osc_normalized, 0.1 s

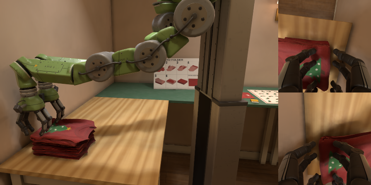R 637 -61 100, -4 1 -100, -99 16 4, 45, tips 19 -31 147, 18 30 146, -18 31 147, -18 -30 146. L 655 58 101, -4 1 -100, 99 -16 -4, 44, tips 19 30 146, 18 -30 146, -18 -31 146, -18 30 146. Base. Camera 293 826 467, -7 -96 -27, -100 7 -1

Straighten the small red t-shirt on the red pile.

[0.001, -0.003, 0.004, 0.004, -0.005, 0.000, 0.30, 0.000, 0.000, 0.000, 0.000, 0.000, 0.000, 0.000, 0.000, 0.000, 0.000, 0.000, 0.000, 0.007, -0.007, 0.003, 0.000, 0.000, 0.000, 0.31, 0.000, 0.000, 0.000, 0.000, 0.000, 0.000, 0.000, 0.000, 0.000, 0.000, 0.000, 0.000, 0.000, 0.000, 0.000]
